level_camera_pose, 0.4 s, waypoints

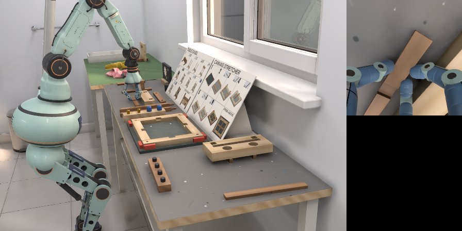R -242 571 2029, 0 100 0, 96 0 26, 21, tips 0 -24 146, 12 11 143, -12 11 143. Base. Camera 585, -1 32 95, 100 5 0
R439643757500600500596500526021t500500500i500500500m500500500 B500500500

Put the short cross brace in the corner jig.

R439640757500600500596500526005t500514494i494493496m507492496
